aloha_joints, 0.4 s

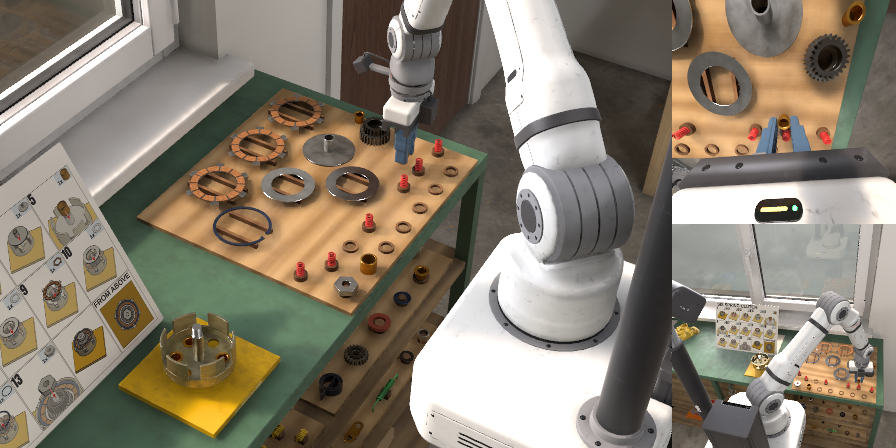R joints 41 47 108 1 25 -48, 445 -337 45, 0 1 -100, 10 -100 -1, 18. Torso joints 532. Base. Camera -191 1011 1192, 37 -65 -66, -86 -51 2
[0.723, 0.822, 1.877, 0.018, 0.444, -0.838, 0.16, 0.532, 0.000, 0.000, 0.000]

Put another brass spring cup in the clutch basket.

[0.607, 0.687, 2.026, 0.017, 0.431, -0.895, 0.09, 0.532, 0.000, 0.000, 0.000]
